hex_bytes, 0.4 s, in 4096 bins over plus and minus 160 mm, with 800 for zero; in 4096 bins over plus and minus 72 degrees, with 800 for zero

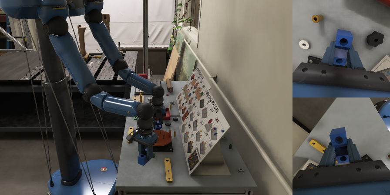R -6 695 901, 0 100 0, -82 0 57, 32. L 64 770 1284, 0 100 0, 98 0 18, 32. Base. Camera 798, 0 41 91, 100 0 0

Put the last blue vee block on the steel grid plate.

73D8F87CA7FF7FF8E3FFF7FE7F9625800800800FFF800800800
